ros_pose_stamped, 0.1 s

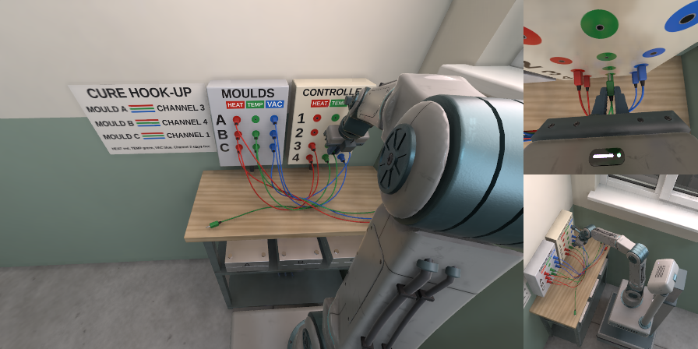R 543 -127 170, 49 0 -87, 0 -100 0, 13. Base. Camera 8 145 539, 76 -4 -65, -6 -100 0
pose: {position: {x: 0.5435, y: -0.1268, z: 0.1704}, orientation: {x: 0.967, y: -0.001, z: 0.255, w: 0.000}}
gripper: {position: 0.0127}
base: {forward: 0.0000, left: 0.0000, turn_left: 0.000}

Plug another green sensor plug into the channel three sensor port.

pose: {position: {x: 0.5507, y: -0.1271, z: 0.1704}, orientation: {x: 0.969, y: -0.005, z: 0.246, w: 0.001}}
gripper: {position: 0.0000}
base: {forward: 0.0002, left: 0.0000, turn_left: 0.000}
